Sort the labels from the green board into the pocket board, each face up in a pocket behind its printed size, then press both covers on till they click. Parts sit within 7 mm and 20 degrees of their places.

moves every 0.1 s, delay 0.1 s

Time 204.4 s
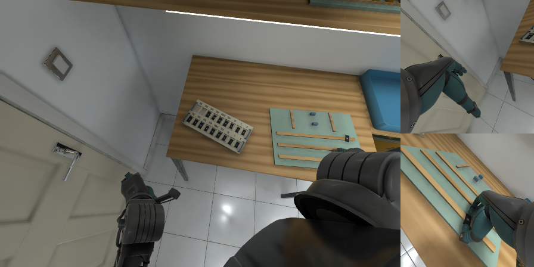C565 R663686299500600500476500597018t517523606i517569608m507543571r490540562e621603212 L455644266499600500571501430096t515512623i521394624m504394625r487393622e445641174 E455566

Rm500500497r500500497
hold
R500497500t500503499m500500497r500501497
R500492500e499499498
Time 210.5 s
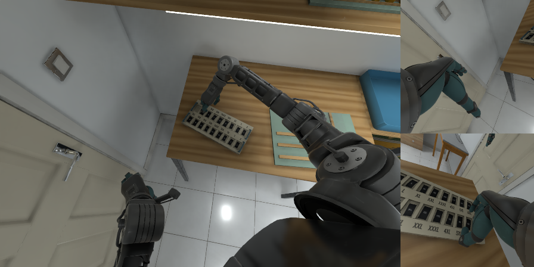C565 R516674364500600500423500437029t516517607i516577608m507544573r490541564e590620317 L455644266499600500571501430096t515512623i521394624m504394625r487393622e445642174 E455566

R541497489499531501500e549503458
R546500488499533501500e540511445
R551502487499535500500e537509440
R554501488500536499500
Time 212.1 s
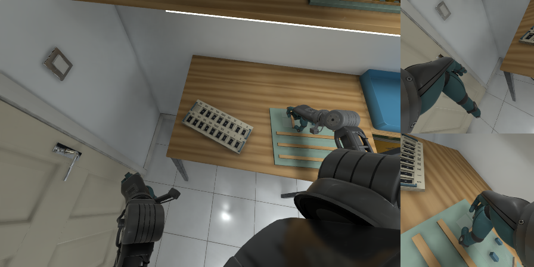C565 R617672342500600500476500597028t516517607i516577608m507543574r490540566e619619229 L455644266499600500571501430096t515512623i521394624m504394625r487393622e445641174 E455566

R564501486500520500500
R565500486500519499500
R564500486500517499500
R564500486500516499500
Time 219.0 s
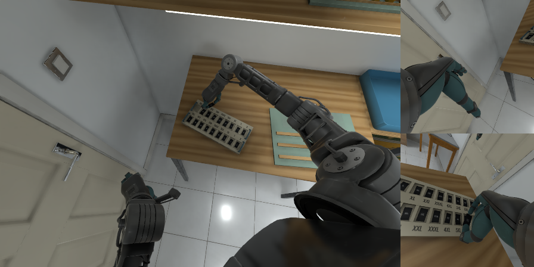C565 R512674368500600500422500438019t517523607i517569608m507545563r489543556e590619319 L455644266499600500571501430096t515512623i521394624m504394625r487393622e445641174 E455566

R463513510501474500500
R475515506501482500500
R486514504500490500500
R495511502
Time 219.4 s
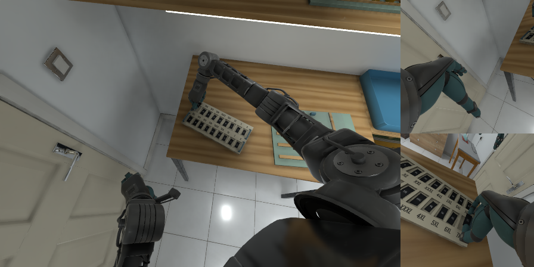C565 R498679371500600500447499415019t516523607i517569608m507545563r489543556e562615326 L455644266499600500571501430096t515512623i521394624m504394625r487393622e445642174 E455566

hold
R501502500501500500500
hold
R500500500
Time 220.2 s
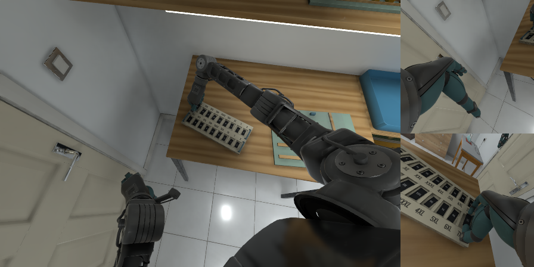C565 R497684371500600499450499414019t516523607i517569608m507545563r489543556e557615326 L455644266499600500571501430096t515512623i521394624m504394625r487393622e445642174 E455566

R499506500
R500503500
hold
hold
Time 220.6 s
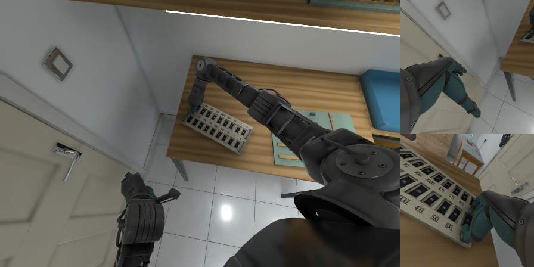C565 R497686371500600499450499413019t516523607i517569608m507545563r489543556e556615326 L455644266499600500571501430096t515512623i521394624m504394625r487393622e445641174 E455566

hold
R500499500t500502499i500497499
R500498500t501500500i500499500
R500497500t500498500i500502500
R500497500t499495500i500505500
R500494500t498493500i499508499m500499503r500499502
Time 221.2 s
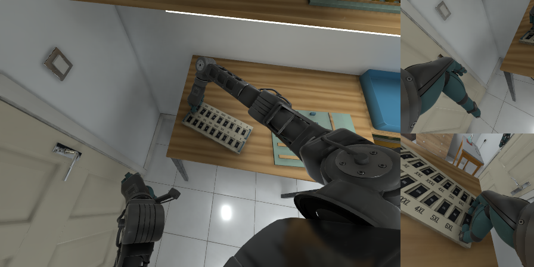C565 R497685371500600499450499413020t517522607i517569608m507545563r489543556e556615326 L455644266499600500571501430096t515512623i521394624m504394625r487393622e445641174 E455566

R500489500t499496500m500499506r501498506
R501482499r501497507
R503478498m500500506r501498506
R509478497m500500506r500500504
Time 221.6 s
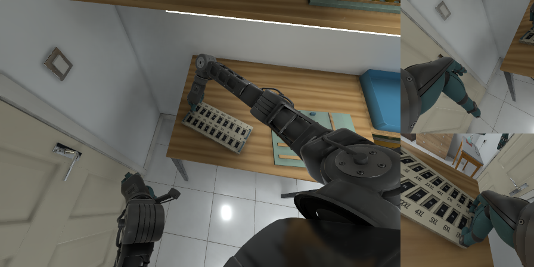C565 R497680371500600499450499413029t516517607i516577607m507544568r490541561e559615326 L455644266499600500571501430096t515512623i521394624m504394625r487393622e445641174 E455566

R513481496r500500503
R513489497
R510497497
R505500498
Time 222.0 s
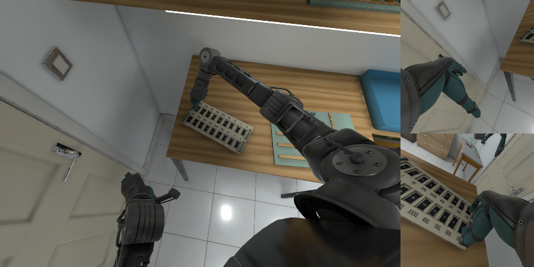C565 R502673369500600500450500413029t516517607i516577607m507544574r490540566e568615326 L455644266499600500571501430096t515512623i521394624m504394625r487393622e445641174 E455566

hold
hold
hold
B500500499
B500500491
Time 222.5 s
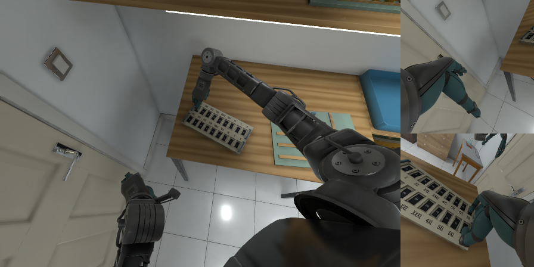C565 R503673369500600499450499413029t516517607i516577607m507544574r490540566e568615326 L455644266499600500571501430096t515512623i521394624m504394625r487393622e445641174 E455566

B500500476
B500500459
Rm500499501 B500500446
R501500500 B500500437
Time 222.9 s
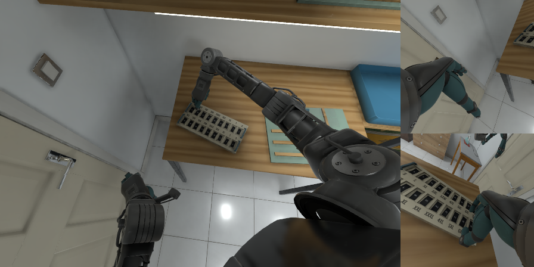C566 R504669371500600499448499415029t516517607i516577607m507544574r490540566e569612327 L453641269499600500569501428096t515512623i521394624m504394625r487393622e442638178 E455566

B500500432
B500500433
B500500439
B500500449
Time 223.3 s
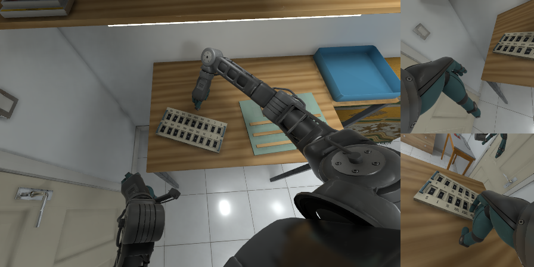C566 R507675369500600499447499415028t516517607i516577607m507543575r490540566e570618324 L455646267499600500569501427096t515512623i521394624m504394625r487393622e442644176 E455566

B500500463
B500500480
hold
hold
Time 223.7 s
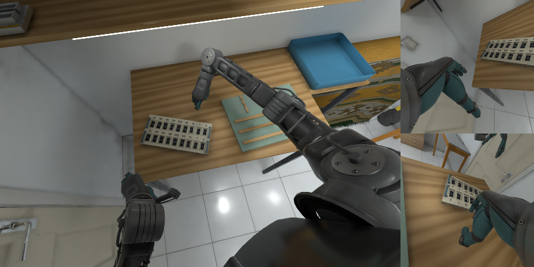C566 R503672367499600499449499414028t516517607i516577607m507543575r490540566e568615323 L454643264499600500571501429096t515512623i521394624m504394625r487393622e444641172 E455566

hold
hold
hold
Rt501500501i500501502
Rt502496508i500507510m499501511
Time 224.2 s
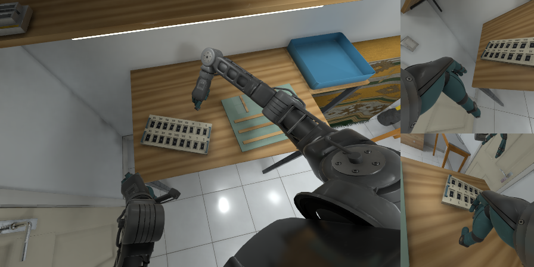C566 R503672367500600499450499414029t516517607i516578608m507543575r490540566e568615323 L454643263499600500571501429096t515512623i521394624m504394625r487393622e444641172 E455566

Rt502486515i502517516m498513533
Rt499477515i505524514m499542547
Rt499477508i507519506m501555538
Ri506508500m502549516
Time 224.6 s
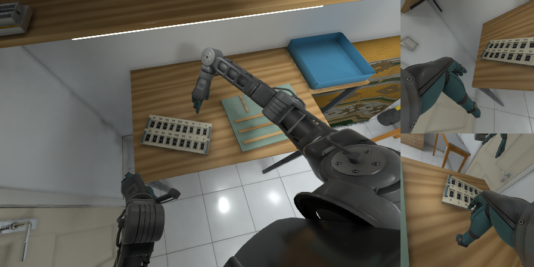C566 R503672367500600499450499414071t517498624i519601625m505568618r490540566e568615323 L454643263499600500571501429096t515512623i521394624m504394625r487393622e444641172 E455566

Rt499493499i503502500m501527502
hold
hold
R506495500500505500500t499513502i500488501m500489500
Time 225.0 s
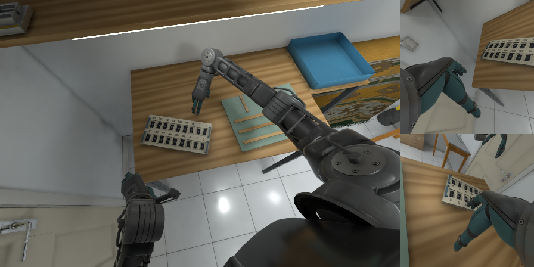C566 R503672367500600499450499414096t515488623i523605624m506606626r490540566e568615323 L454643263499600500571501429096t515512623i521394624m504394625r487393622e444641172 E455566

R513490501500510500500t500514501i500485501
R523490503500517500500t500514501i500487501m500489500
R529492504500524500500t500510500i501490500m500489500
R537494504500530500500t500512500i501490500m500488500
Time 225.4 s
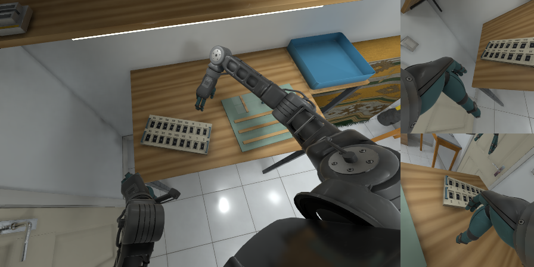C566 R509668367500600500434500425074t515503625i523590626m506594626r490540566e576615322 L454643263499600500571501429096t515512623i521394624m504394625r487393622e444641172 E455566

R542496504500534501500t500512500i500491500m500488500
R545498505499536501500t500510500i500489500m500488500
R545499505499536500500t500509500i500488500m500488500
R544500505500536500500t500509500i500488500m500488500
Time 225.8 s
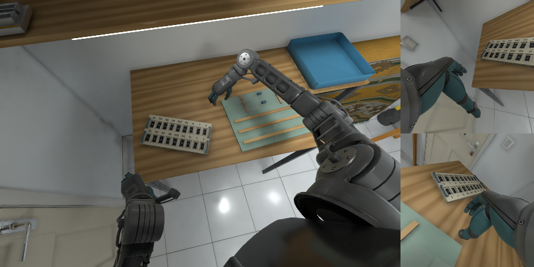C566 R527666370499600500406499466046t515516625i524577626m506578626r490540566e600615313 L454643263500600500571501429096t515512623i521394624m504394625r487393622e444641172 E455566

R544501504500536500500t500509500m500494500
R545501504499536500500t500503500m500495500e532502461
R545501505499536500500i500499499m500498499e525506460
R545501505500536500500t500502500
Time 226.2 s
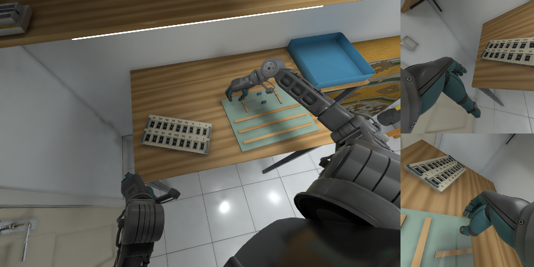C566 R549666372499600500403500526028t515524625i524567626m506568626r490540566e621613294 L454643263500600500571501429096t515512623i521394624m504394625r487393622e444641172 E455566

R545501506500536500500
R544501506500536500500
R543502505500535500500
R542505505500534500500
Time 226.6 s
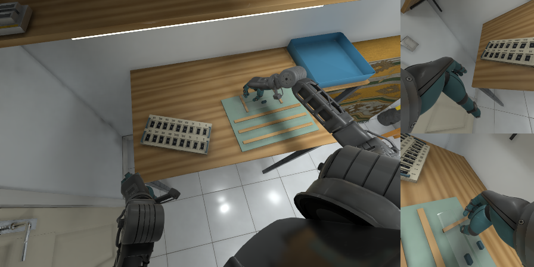C566 R568666374499600500430499572026t515526625i524567625m506567625r490540566e626616278 L454643263499600500571501429096t515512623i521394624m504394625r487393622e444641172 E455566

R539507505499532500500
R533509504499528499500
R526511503500522499500
R516511502500514500500
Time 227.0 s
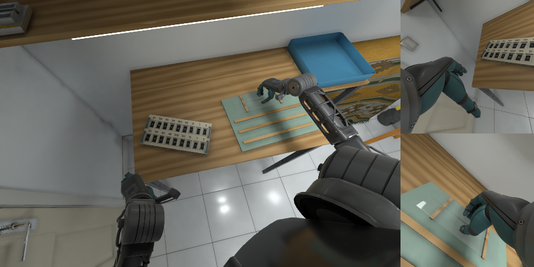C566 R582669376500600500462500593026t515526625i524567625m506567625r490540566e625620271 L454643263499600500571501429096t515512623i521394624m504394625r487393622e444641172 E455566

R508511501500508500500
R503507501
hold
hold
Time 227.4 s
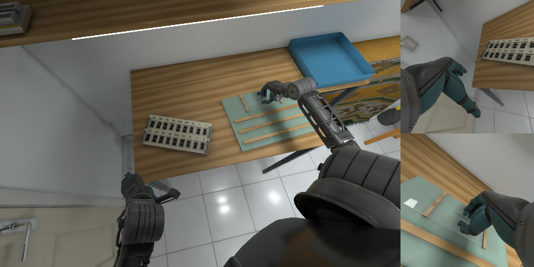C566 R585673376500600500472500596026t515526625i524567625m506567625r490540566e622623268 L454643263499600500571501429096t515512623i521394624m504394625r487393622e444641172 E455566

hold
R501506501
R502513502
R501515502
R500512501
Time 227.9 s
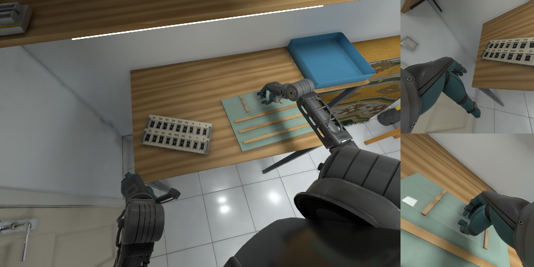C566 R586677377500600500472500596026t515526625i524567625m506567625r490540566e621624269 L454643263499600500571501429096t515512623i521394624m504394625r487393622e444641172 E455566

R500507500500500499500
hold
hold
hold
Rt500506499i500491500m500490500
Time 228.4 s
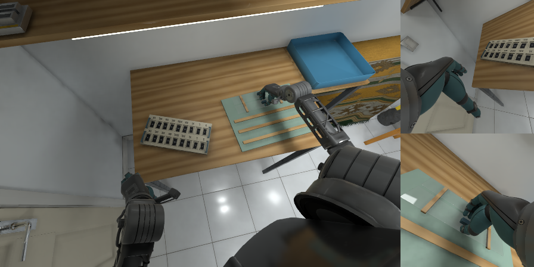C566 R586679377501600500472500596026t515526625i524567625m506567625r490540566e621624269 L454643263499600500571501429096t515512623i521394624m504394625r487393622e444641172 E455566

hold
Ri500496500m500496500
Rt500503500i500497500m500498500
Rt500503500
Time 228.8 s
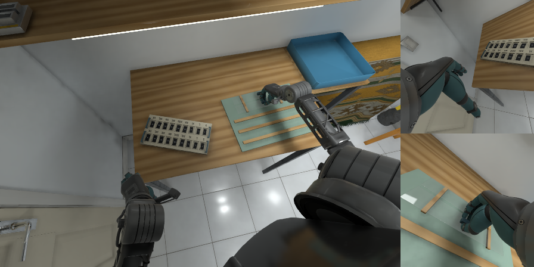C566 R586679377501600500472500596013t515532624i524560625m506560625r490540566e621624269 L454643263499600500571501429096t515512623i521394624m504394625r487393622e444641172 E455566

hold
Rt500504499i499498499m500498499
Rt501515495i498493497m500493497r500501498
Rt502524490i498488495m500489494r500500497
Rt502522491i498489496r500500497
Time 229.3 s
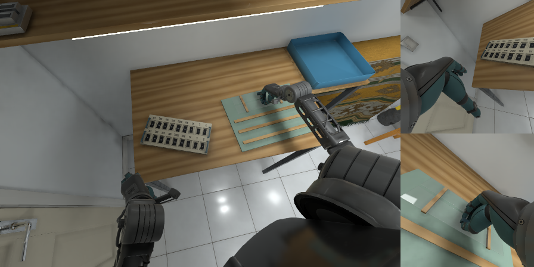C566 R586679377501600500472500596007t515535624i523558625m506558625r490541565e621624269 L454643263499600500571501429096t515512623i521394624m504394625r487393622e444641172 E455566

Ri498489496m499490495r500500497
Rt502520492r500500497
Rt502519493m499490496r500500497
Rt502518493i498490496m499491496r500500497
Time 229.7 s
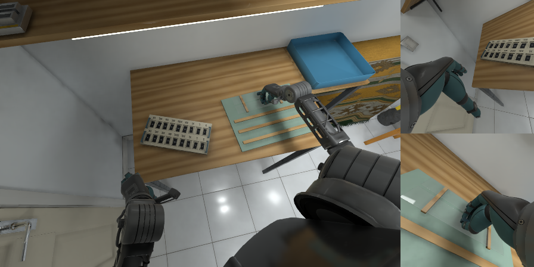C566 R586679377501600500472500596006t515536623i523557625m506557624r490540561e621624269 L454643263499600500571501429096t515512623i521394624m504394625r487393622e444641172 E455566

Rt502517494i498491497r500501497
R500498500t502515495i499492497m499493497
R500494500t501514495r500501498
R500486500t501513495i499493497m500494497r500501499
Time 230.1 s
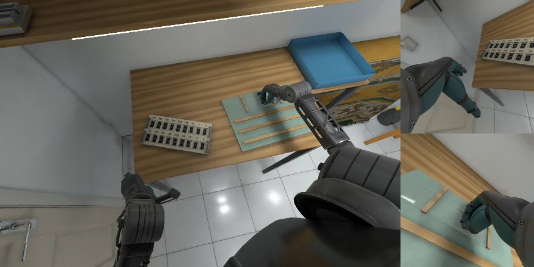C566 R586679377501600500472500596007t515535624i523557625m506557625r490541558e621624269 L454643263499600500571501429096t515512623i521394624m504394625r487393622e444641172 E455566

R500479500t501513496i499493498
R500480500r499501499
R500490500t501514495m499493497
R500497501r500501499
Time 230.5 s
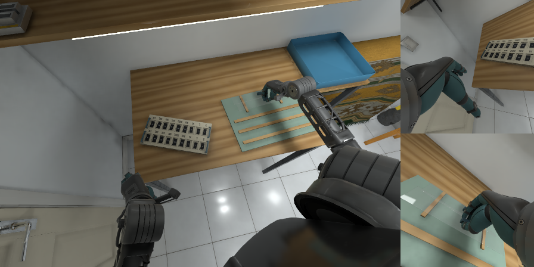C566 R586672377501600500472500596007t515535624i524557625m506557625r490542556e623623269 L454643263499600500571501429096t515512623i521394624m504394625r487393622e444641172 E455566

hold
Rt501512496m500494498
R497497498
R491493495501501501500
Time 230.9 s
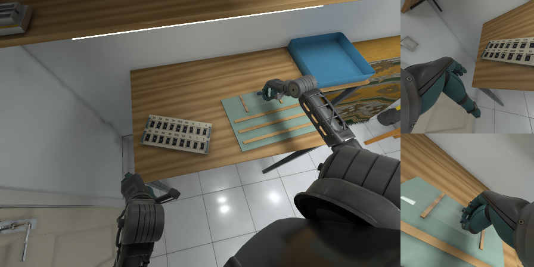C566 R586671377501600500472500596007t515535624i524557625m506558625r490543555e623622269 L454643263499600500571501429096t515512623i521394624m504394625r487393622e444641172 E455566

R480490490502503501500t501511497i498494498m500494497
R468491484502504501500t501510497m500495497
R458493479502505501500i499495498
R450496475502505501500t501510497m499496498
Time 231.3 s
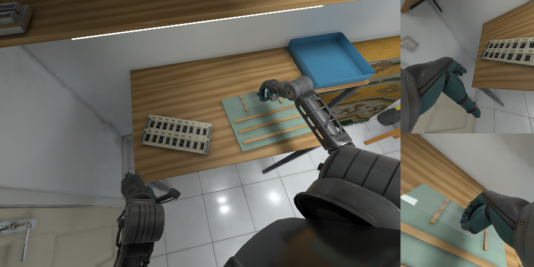C566 R578668373500600502475498597007t515535624i523557625m506557625r490543555e621625266 L454643263499600500571501429096t515512623i521394624m504394625r487393622e444641172 E455566

R445498473502506501500
R443499473502506501500t502511496m499495498
R443499473502506501500t502512496i499494498
R443499473502506501500t502513496i499493498m500493498
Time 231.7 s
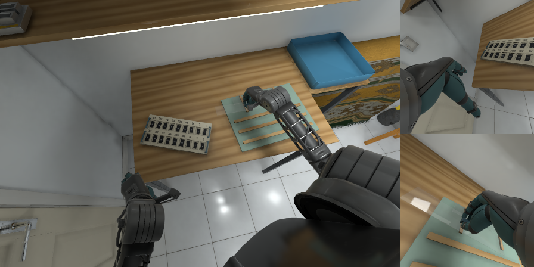C566 R555667362499600505484495599008t515535624i524557625m506558625r490543555e611634261 L454643263499600500571501429096t515512623i521394624m504394625r487393622e444641172 E455566

R443499472502506501500t501514495i498492497m500493497
R444499472502506500500e464516495
R444499473502506500500t501513496i499493498e466513500
R444500473502506500500t501512496m500494497e471509509
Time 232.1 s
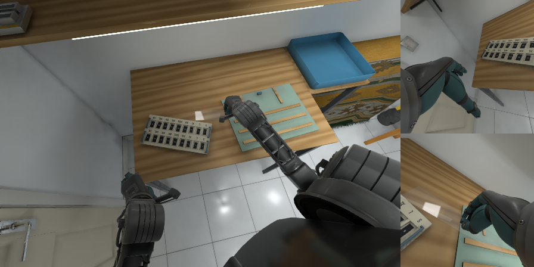C566 R527666349499600509494491599007t515535624i523557625m506557625r490543555e592643259 L454643263499600500571501429096t515512623i521394624m504394625r487393622e444640172 E455566

R444500473502506500500e474507517
R444500473502506501500t501511497i499494498m500495498e470507519
R444500473502506501500t501510497i499495498e466506521
R444501472501506500500t501509497m499496498e463503525
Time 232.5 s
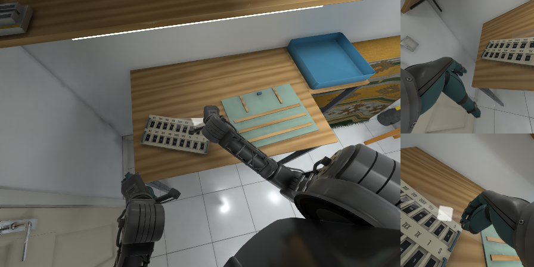C566 R506667339499599512503488599007t515535624i524557625m506557625r490543555e582646264 L454643263499600500571501430096t515512623i521394624m504394625r487393622e444641172 E455566

R445502473502506500500i499496498e460500526
R448505475502506500500t501508498e458499518
R455508478502505500500t501509497e460499505
R464511482502503500500t501512497i498494499m500495498e466499495
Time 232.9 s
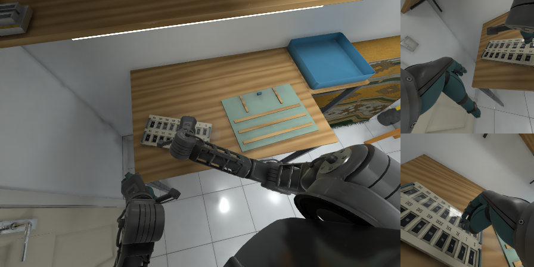C566 R483668327501599516512484598008t515534624i524557625m506557625r490543555e566646273 L454643263499600500571501429096t515512623i521394624m504394625r487393622e444641172 E455566

R475513487502502500500t502514496i498494498m500494498e477500493
R486513492e489500496
R494509497501500501500t501512496
Rt501509497i500494498m500495497
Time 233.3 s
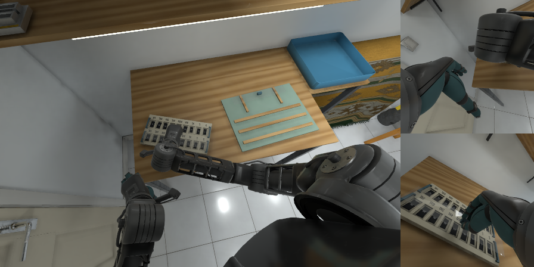C566 R471673322502598519516481597007t516535624i523557625m506557625r490543555e555646272 L454643263499600500571501429096t515512623i521394624m504394625r487393622e444641172 E455566

R501501500500500500500t501508498i500495499m500496498
Rt501507498
R500500500i499496499
R500503500500500499500t500506498i499497499m500497499r500500501
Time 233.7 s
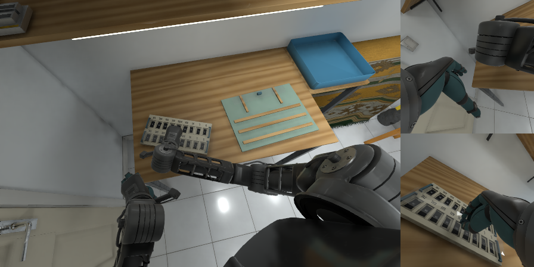C566 R471674322501598519516481597008t516534624i524557626m506557625r490543555e555646271 L454643263499600500571501429096t515512623i521394624m504394625r487393622e444641172 E455566

R499507501500500498500t500505499m500498499r500499502
R499509501500501498500i499498499
R499507500t500505499r500499502
R499504500500500499500t501505499i500498499r500499502
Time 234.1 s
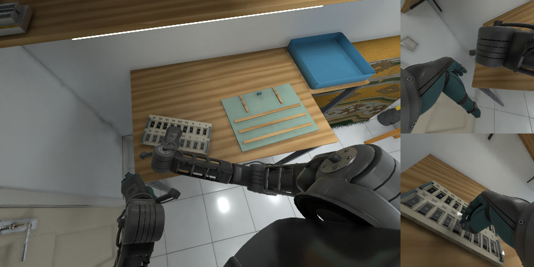C566 R471677322504598519516480597009t515533624i524557626m506557625r490542557e554646271 L454643263499600500571501429096t515512623i521394624m504394625r487393622e444641172 E455566

R498501501t501504499m500498499
R497501501500500501500r500500502
R498502500500500502500
R500502499500500502500t500505498r500500501
